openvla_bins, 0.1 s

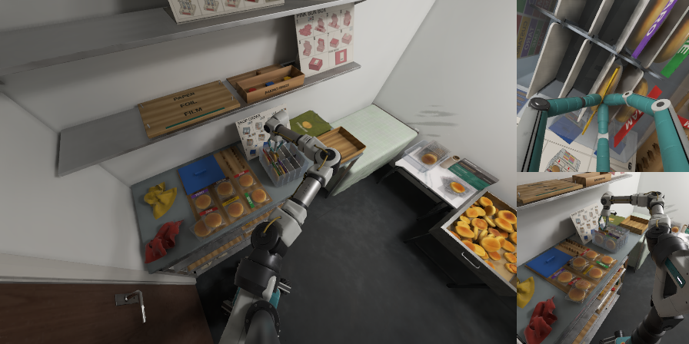R 108 -143 1185, -3 48 88, -91 35 -22, 3, tips 0 -9 199, 6 4 199, -6 4 199. Base. Head -68 56. Camera 1053, 0 -55 -84

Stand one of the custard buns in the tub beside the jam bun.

126 128 128 128 127 126 0 128 128 128 128 128 128 128 128 128 128 128 128 128 128
